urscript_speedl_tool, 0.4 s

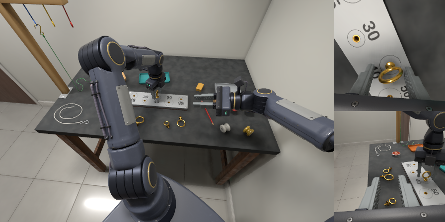R 118 436 399, -94 25 23, 23 -4 97, 30. L -56 600 602, 1 100 -1, 58 0 82, 50. Camera 651, 0 78 62, 100 0 0

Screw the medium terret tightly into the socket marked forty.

speedl(in_tool([0.000, 0.000, 0.000, 0.00, 0.00, 0.00]), a=5) # right
rq_move(186) # right
speedl(in_tool([0.000, 0.000, 0.000, -0.01, 0.00, -2.25]), a=5) # left
rq_move(140) # left
